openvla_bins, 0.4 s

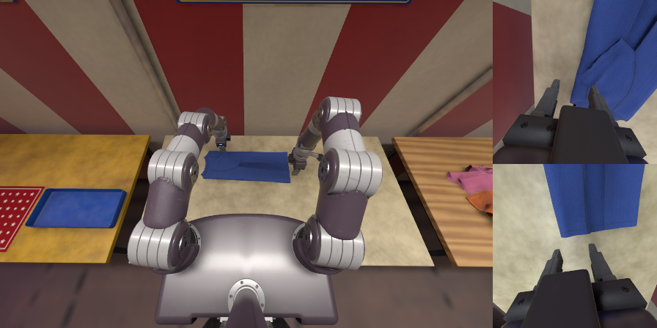R 241 22 920, 0 49 87, 1 -87 49, 50. L -126 -106 1010, 0 33 94, 0 94 -33, 55. Base. Head 0 60. Camera 914, 0 -50 -87

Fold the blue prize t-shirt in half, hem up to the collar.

129 128 129 128 128 128 137 129 128 128 128 128 128 150 142 84 159 128 128
